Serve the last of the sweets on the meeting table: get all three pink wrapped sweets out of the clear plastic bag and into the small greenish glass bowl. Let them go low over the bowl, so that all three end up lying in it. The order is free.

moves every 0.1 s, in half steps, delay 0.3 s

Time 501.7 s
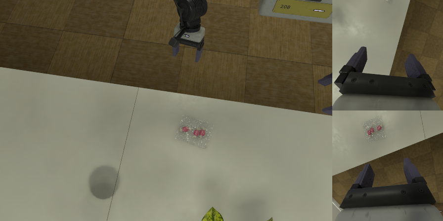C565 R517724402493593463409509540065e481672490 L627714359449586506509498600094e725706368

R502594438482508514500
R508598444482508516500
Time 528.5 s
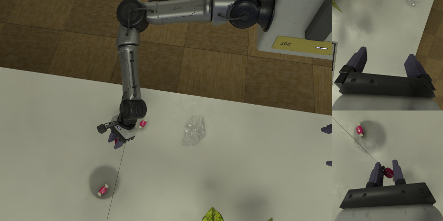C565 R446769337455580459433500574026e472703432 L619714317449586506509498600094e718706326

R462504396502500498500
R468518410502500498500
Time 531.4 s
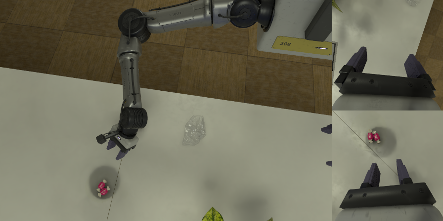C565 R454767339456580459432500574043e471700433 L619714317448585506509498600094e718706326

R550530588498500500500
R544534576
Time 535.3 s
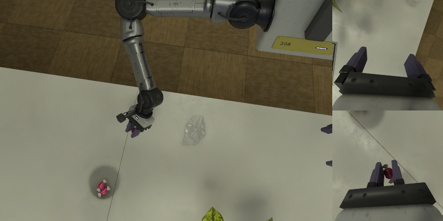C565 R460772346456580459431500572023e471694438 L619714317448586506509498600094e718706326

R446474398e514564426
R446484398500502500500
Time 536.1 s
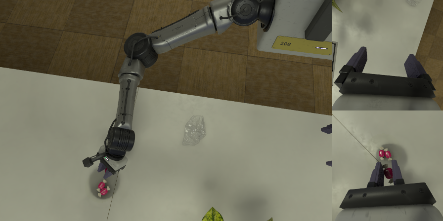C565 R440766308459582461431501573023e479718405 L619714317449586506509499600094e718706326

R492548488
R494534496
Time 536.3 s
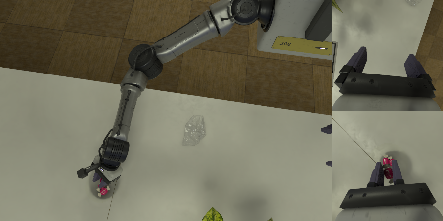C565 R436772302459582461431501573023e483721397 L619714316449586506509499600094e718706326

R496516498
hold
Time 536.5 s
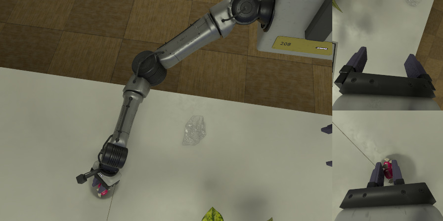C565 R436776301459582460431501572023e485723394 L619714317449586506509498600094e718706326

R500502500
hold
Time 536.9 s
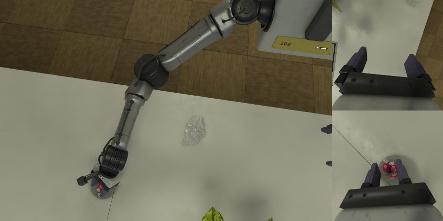C565 R436778301459582460431500573041e486724393 L619714317448585506509498600094e718706326

R500490500
R500478500
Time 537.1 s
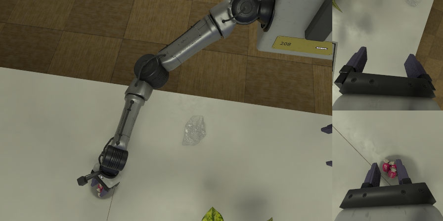C565 R436778301458582460431500573041e486724393 L619714317448585506509498600094e718706326

R500458502
R504442504500500500540
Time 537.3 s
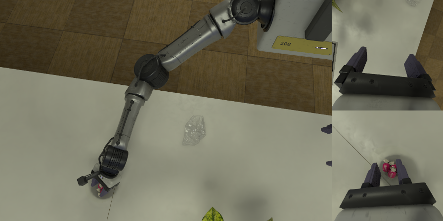C565 R436777301458582460431500573041e486723393 L619714317448585506509498600094e718706326

R514430514500500500540
R526430524500500500540
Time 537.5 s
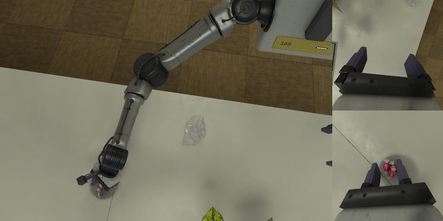C565 R436772301458582460431500573041e485722394 L619714317448585506509498600094e718706326

R540434540502500500540
R550438550502500500540
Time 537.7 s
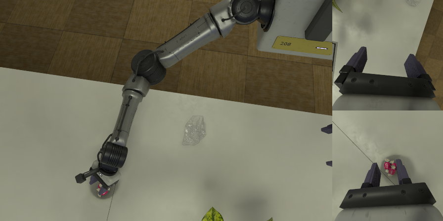C565 R437766302458582460431500573041e482719397 L619714317448585506509498600094e718706326

R552444552500500498540
R548452546500500498536
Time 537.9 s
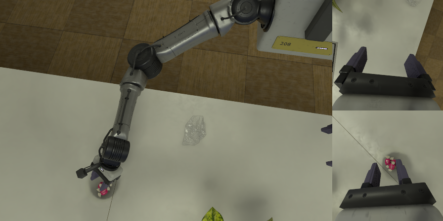C565 R442758307458582461431500573054e479716403 L619714317448585506509498600094e718706326

R536466534
R524478522
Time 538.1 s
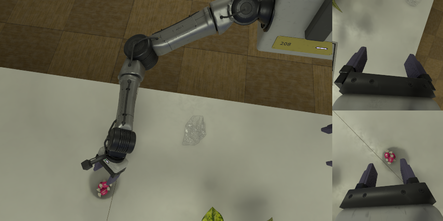C565 R446753311458582461431500573067e476713410 L619714317448585506509498600094e718706326

R512490512
hold
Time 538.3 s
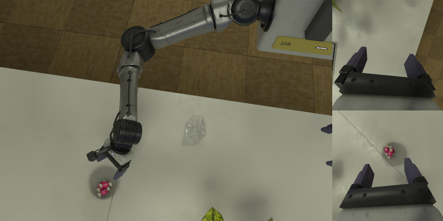C565 R450749315458582461431500573085e474710414 L619714317448585506509498600094e718706326

hold
hold
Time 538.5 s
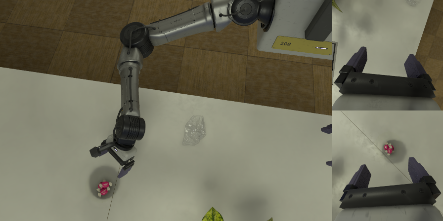C565 R452748316458582461431500573094e474708416 L619714317448585506509498600094e718706326

hold
hold
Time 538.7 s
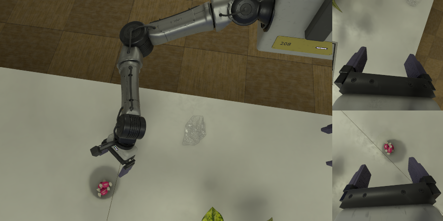C565 R452748316458582461431500573094e474708416 L619714317448585506509498600094e718706326

hold
hold
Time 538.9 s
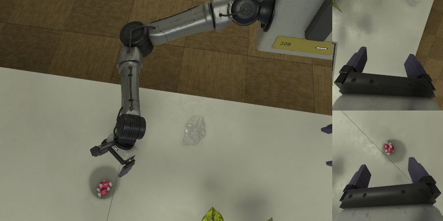C565 R452748316459582461431500573094e474708416 L619714317448585506509498600094e718706326

hold
hold
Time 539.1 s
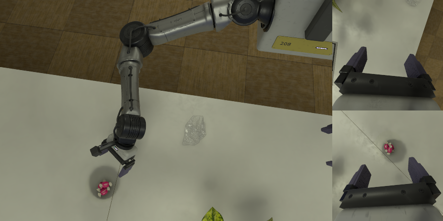C565 R452748316459582461431500573094e474708416 L619714317448585506509498600094e718706326

hold
hold
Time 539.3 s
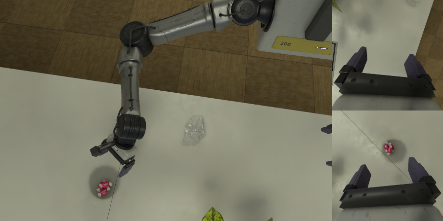C565 R452748316459582461431500573094e474708416 L619714317448585506509498600094e718706326

done
